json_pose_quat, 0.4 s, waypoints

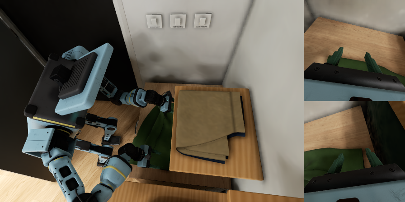R 558 -238 755, 70 -2 -71, -5 -100 -3, 67. L 677 95 751, 82 -6 -57, -8 -100 -1, 67. Base. Camera 648 -480 1817, -12 50 -86, 99 6 -10
{"right": {"position": [0.558, -0.238, 0.755], "rotation": [0.003, -0.924, 0.031, -0.381], "gripper": 0.067}, "left": {"position": [0.677, 0.095, 0.751], "rotation": [0.015, 0.885, -0.039, 0.464], "gripper": 0.067}, "base": [0.000, 0.000, 0.000]}

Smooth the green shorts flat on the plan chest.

{"right": {"position": [0.549, -0.207, 0.741], "rotation": [0.001, -0.957, 0.075, -0.281], "gripper": 0.080}, "left": {"position": [0.648, 0.082, 0.739], "rotation": [0.011, 0.937, -0.041, 0.346], "gripper": 0.080}}
